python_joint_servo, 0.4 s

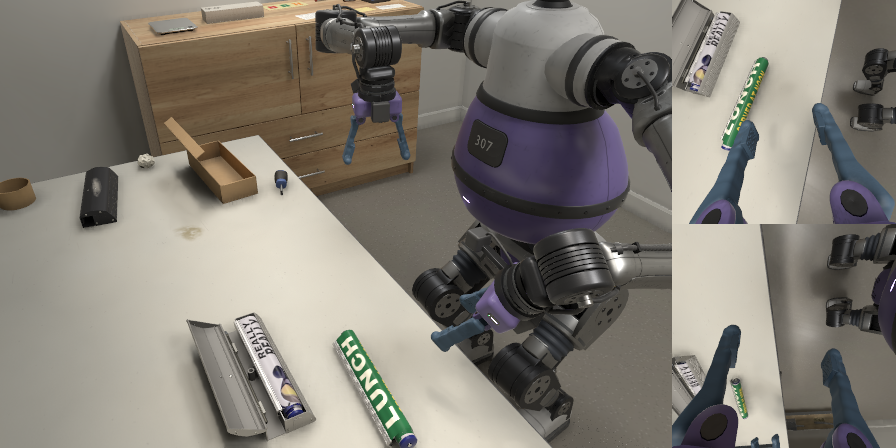R joints 94 12 -83 92 95 -98 11, 444 3 203, 0 0 -100, -94 33 0, 100. L joints 41 57 -22 81 96 -89 -52, 538 403 134, 21 -59 -78, -89 -44 10, 69. Torso joints 145. Camera 929 844 669, -35 -76 -54, -90 44 -3
right.servo_j([1.645, 0.203, -1.450, 1.609, 1.651, -1.704, 0.184])
right.gripper.move(0.100)
left.servo_j([0.710, 0.994, -0.389, 1.413, 1.674, -1.559, -0.914])
left.gripper.move(0.069)
torso.move(0.145)

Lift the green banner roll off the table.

right.servo_j([1.635, 0.201, -1.438, 1.609, 1.641, -1.715, -0.088])
left.servo_j([1.043, 0.766, -0.686, 1.165, 1.299, -1.697, -1.189])
